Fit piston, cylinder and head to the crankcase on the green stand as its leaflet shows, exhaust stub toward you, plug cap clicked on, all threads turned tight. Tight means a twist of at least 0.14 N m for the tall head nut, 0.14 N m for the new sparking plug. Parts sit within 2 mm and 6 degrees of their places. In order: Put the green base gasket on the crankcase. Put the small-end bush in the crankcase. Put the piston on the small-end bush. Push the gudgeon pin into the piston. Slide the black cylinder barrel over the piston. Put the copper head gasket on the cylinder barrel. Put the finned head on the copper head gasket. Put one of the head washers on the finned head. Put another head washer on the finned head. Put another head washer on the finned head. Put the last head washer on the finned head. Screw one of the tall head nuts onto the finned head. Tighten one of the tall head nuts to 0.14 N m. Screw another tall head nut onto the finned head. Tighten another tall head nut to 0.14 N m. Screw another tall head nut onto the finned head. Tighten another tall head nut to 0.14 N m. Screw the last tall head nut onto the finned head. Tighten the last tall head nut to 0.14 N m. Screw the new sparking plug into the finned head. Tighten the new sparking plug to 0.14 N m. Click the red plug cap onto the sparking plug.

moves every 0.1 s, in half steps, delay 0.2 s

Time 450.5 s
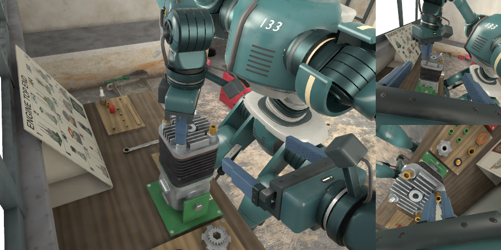C539 R502596353499600498473498404013e481526425 L530576326455526586589500546109e623577306

hold
hold
R500500500499500501500
hold
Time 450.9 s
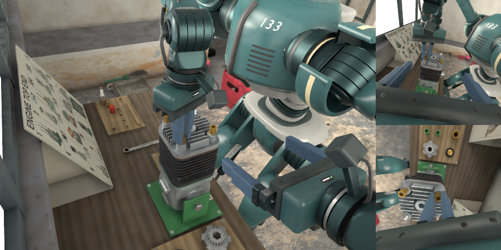C539 R502596353500600498433498426013e484522425 L530576326455526586589500546109e623576306

hold
R500500500500500500510
R500500500500500500509
hold
R500500500499500501500
R500500500499492501500
